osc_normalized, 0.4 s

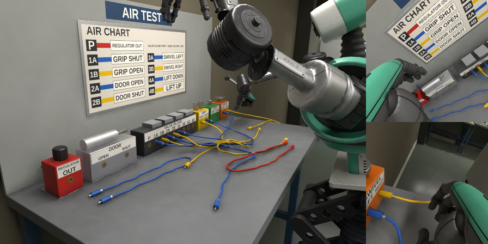R 579 -458 84, 34 -18 -92, -17 -98 12, 20, tips 17 22 106, 17 71 108, 7 43 73, -10 41 63, -22 39 57. L 469 239 487, 0 0 -100, -100 0 0, 96, tips 15 12 123, 21 -106 124, 4 -106 125, -13 -107 122, -28 -104 102. Base. Camera 35 911 404, 54 -80 -27, -83 -56 0

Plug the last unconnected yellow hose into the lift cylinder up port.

[-0.177, 0.132, -0.028, 0.046, -0.009, -0.454, 0.58, 0.000, 0.000, 0.000, 0.000, 0.000, 0.000, 0.000, 0.000, 0.000, 0.000, -0.008, 0.007, 0.001, 0.000, 0.006, 0.000, 0.000, 0.000, 0.000, 0.000, 0.000, -1.00, 0.000, 0.000, 0.000, 0.000, 0.000, 0.000, 0.000, 0.000, 0.000, 0.000, 0.000, 0.000, 0.000, 0.000, 0.000, 0.000, 0.000, 0.000]
